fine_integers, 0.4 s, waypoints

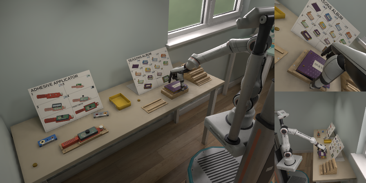R 524 235 65, 4 1 -100, 95 30 4, 87, tips 21 -7 177, 21 140 178, 9 63 98, -14 57 88, -31 56 78. Base. Camera -716 944 924, 80 -25 -54, -32 -95 -4
52370,23461,6544,18499,25105,532,8681,2109,-682,17682,2121,13982,17834,914,6276,9801,-1399,5745,8757,-3074,5628,7841,0,0,0

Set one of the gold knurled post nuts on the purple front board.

52180,24284,10462,18500,25104,528,8686,2118,-679,17686,2129,13979,17842,914,6176,10501,-1393,5738,9301,-2998,5627,8214,0,-6,0
